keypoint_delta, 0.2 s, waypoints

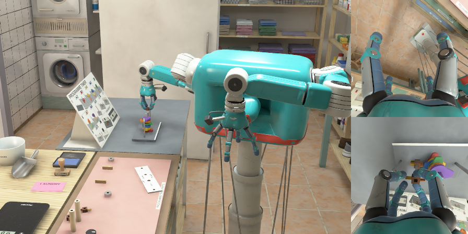R -140 771 2185, 1 99 14, -77 10 -63, 23, tips 0 -17 121, 19 0 123, 0 19 123, -15 0 121. L 177 572 1237, 0 100 0, -94 0 35, 126, tips 0 73 123, 73 0 123, 0 -73 123, -73 0 123. Base. Camera 902, 0 35 93, 100 0 0

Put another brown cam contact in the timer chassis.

R499503501490502489513500507i493500497m500494498r500500500 B500500500
